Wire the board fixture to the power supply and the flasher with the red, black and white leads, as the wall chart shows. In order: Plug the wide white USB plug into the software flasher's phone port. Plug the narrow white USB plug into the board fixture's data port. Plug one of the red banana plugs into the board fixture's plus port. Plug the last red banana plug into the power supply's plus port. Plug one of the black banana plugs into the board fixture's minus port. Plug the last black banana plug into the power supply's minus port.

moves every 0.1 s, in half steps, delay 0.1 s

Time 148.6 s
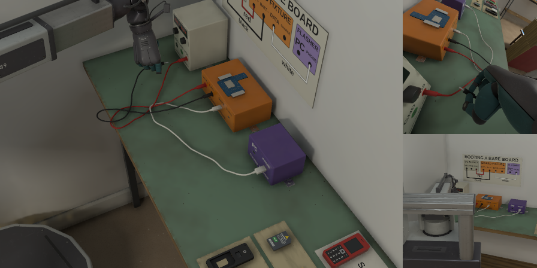C549 R466774562514593534516532407000t517537604i519555604m507532570r492529564l483531557e434716551

R487518591510472501500
R493520569508476501500
R499520544506482502500
R504516524504488502500
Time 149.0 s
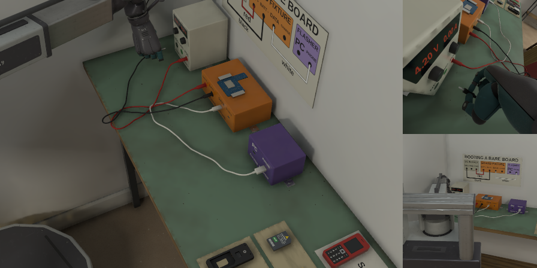C549 R463778580506591541533537413000t518537604i521555603m507532570r492529564l483531556e431719563

R505512510504492500500t501512492i500492495
R504506504t501508494i499495497r499500498
R504502500t501507495i500496498
hold
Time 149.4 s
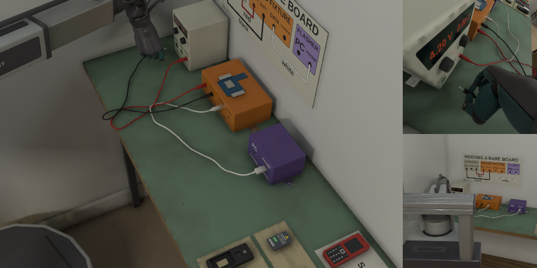C549 R464780583504590543538539416000t518538604i519556603m507532570r492529564l483531556e431721564

Rr500500499
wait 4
R502500498
hold
hold
hold
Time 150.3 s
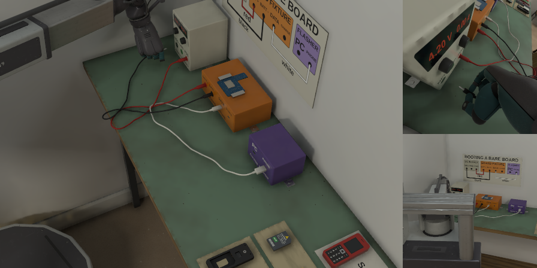C549 R464780582504590544538539416000t518538604i519556604m507532570r492529564l483531556e431721564

R517500509
R529498518
R531498518
R527500514
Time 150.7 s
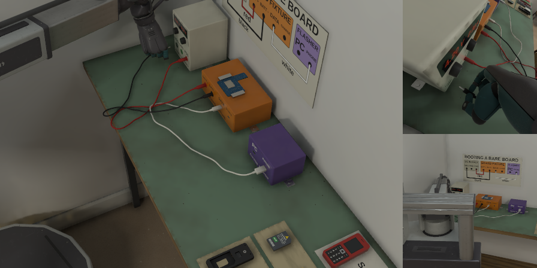C549 R468780585504590543538539416000t518538604i519556604m507532570r492529564l483531556e435721566

R521500510
R517498507
R512498503500498500500
R508500501
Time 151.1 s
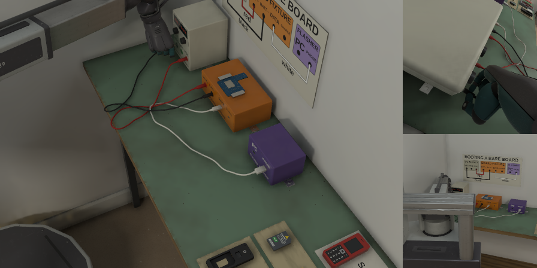C549 R472780587504590543538539416000t518538604i519556604m507532570r492529564l483531556e439721569

R506500502500498500500
R506498500500496500500
hold
R504498500
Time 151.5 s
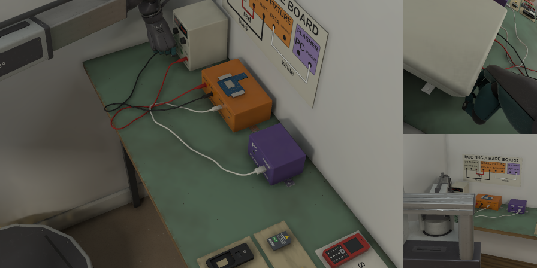C549 R473779587502590543540539417000t518538604i519556604m507532570r492529564l483531556e440721569

hold
R502500500
R502500500t501509494i501493497m500500501l500500502
R506498500502498496500t502514490i502489493
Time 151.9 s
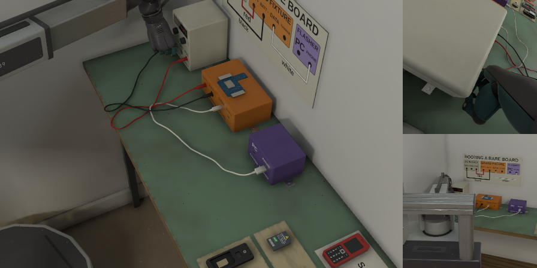C549 R473779587503590543540539417000t518538604i519556604m507532570r492529564l483531556e440721569

R508496501505496492500t503515489i503487492
R508498503507500489500t503517487i503486490l501500501
R510498503507504489500t503520485i503484489m500500499
R510500503507504487500t504522483i504483487l501500500
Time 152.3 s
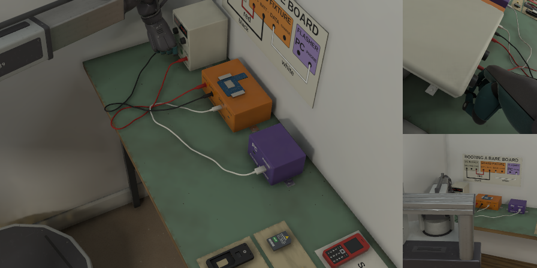C549 R474779587508588547543539419000t517538604i519556603m507532571r492529564l483531557e439722567

R512500505505504488500t505523481i505481485
R514500505503504492500t505523480
R516500505
R516500505
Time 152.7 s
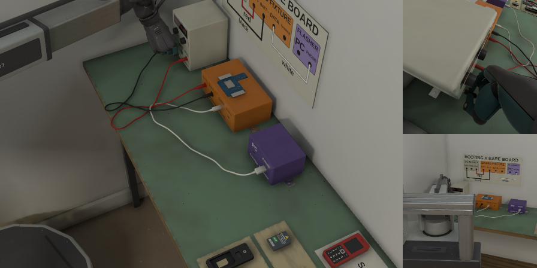C549 R475779588516586549543539419000t516538604i519556604m507532570r492529564l483531557e436723566

R517500507502500500500
R514500505
R512500503500500500500
Rt505522482i505479481
hold
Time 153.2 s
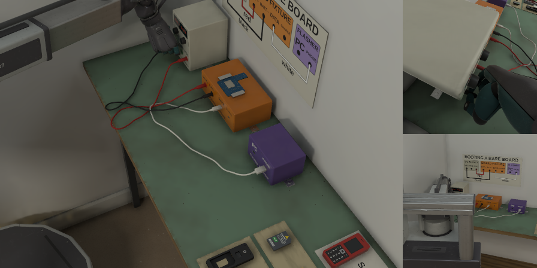C549 R476779589516585550543539419000t516539604i519556604m507532570r492529564l483531557e437723567

R510500501
R504500500
R498500496
hold
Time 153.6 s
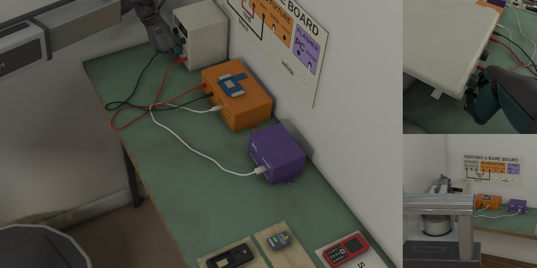C549 R476779589516585550543539419000t516539604i519556604m507532570r492529564l483531557e436723566

R500498496
R500498496
hold
Rt503518487i503484487
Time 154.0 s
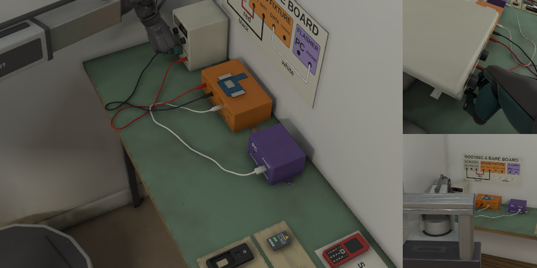C549 R476779588516585550543539419000t516538605i520556604m507532570r492529564l483531557e436723566

R502498498t501507496i501494496
R504498498t500499500i500501500r500500499
Rr500500499
Rt500499500r499500500
R498494494t500499500i500502501r499500500
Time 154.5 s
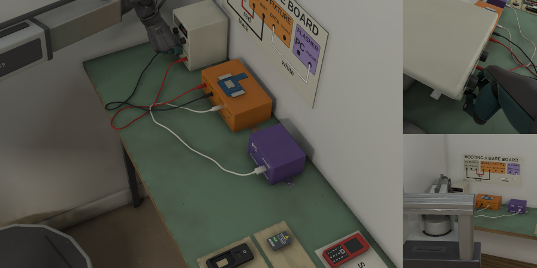C549 R476778588516585550543539419000t516537605i520557604m507532570r492529564l483531557e436723566

R491486489t500496500i499503501r499500500
R481474481t501493500i499507501m500501505r500500503l500499504
R472468478t501491500i499509501m499502509l500500505
R475474482t501493499i499509500m499502509r500502509l500500506
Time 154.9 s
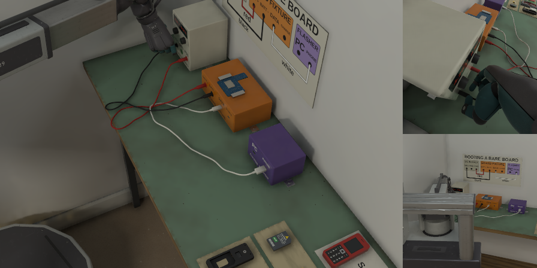C549 R473774585516585550543539419000t517532605i519562605m507533572r492528566l482531558e434720564

R483484489i499505500m499503509l500500506
R489492493m500502507r499501504l500501508
R494496494m500501503r499501505l500502507
Rt500501500m500501503r500501503l500502505
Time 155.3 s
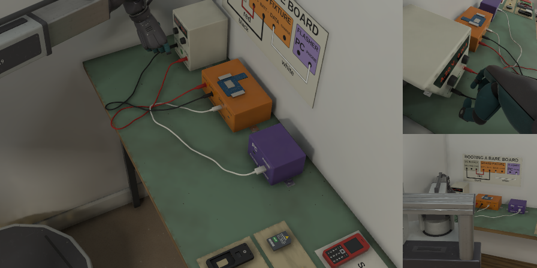C549 R469771583516585550543539419011t517526604i518568605m506536583r492530574l482531566e429716561

Rr500501503
Rm500501502
Rm500500502l500500501
R500494498t500499500i500501500m500500502l500500501
R485472489498502496500
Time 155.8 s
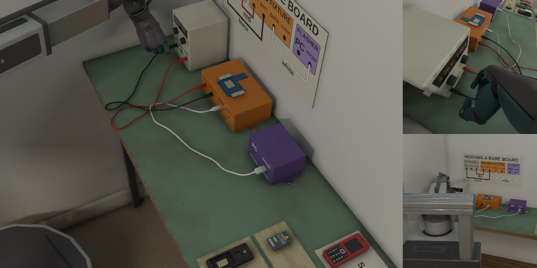C549 R469771583516585550543539419010t517527604i518568605m506536586r491531578l482532570e429716560

R468450478495502490500t500498500i500502500
R455436463493502486500t499496500i499503500
R444434450491504485500t500498500i500501500
R441440438491504483500t499496501i499504500
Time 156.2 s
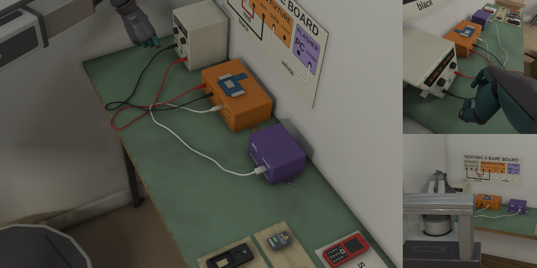C549 R461759577524586546545532417014t517524604i517571605m506536587r491531578l482532570e420709557

R441450434491502483500t500499500i500502500
R454466445493502488500t499496502i499505500
R469482462495502492500t500499500i500501500
R482492475496502494500t499496502i499504500
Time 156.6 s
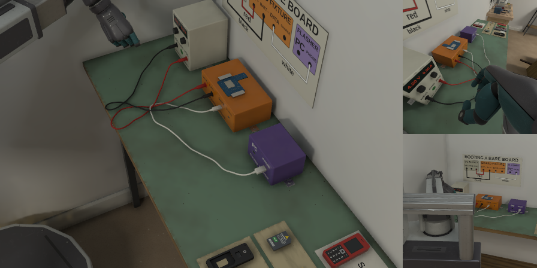C549 R449750564534585541546523414019t517521605i517575605m506536587r491531578l482532570e403702546

R491494483t500499500i500501500
R495496490t499496501i499504500
Rt499493504i499507505
Rt499489509i499510510
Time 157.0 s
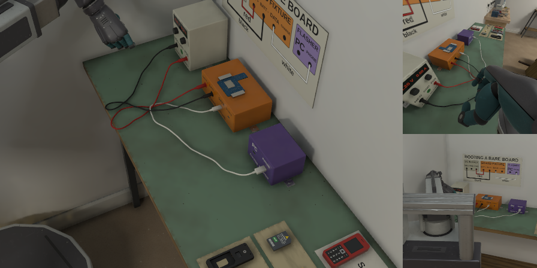C549 R447748561536585539546521414026t516517607i516579607m506536587r491531578l482532570e399702543

R502500500500500498500t499488513i499511514
Rt498489512i500510511
Rt499490507i500510505
Rt501490503i500509500
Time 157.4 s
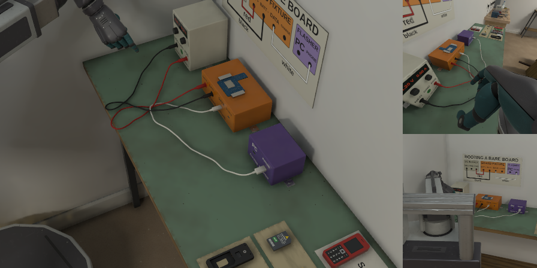C549 R447748561536585539546520414047t514503621i515593621m506536587r491531578l482532570e398702543

Rt501489501i500509498
Rt501490500i500507498
hold
Rt500497500
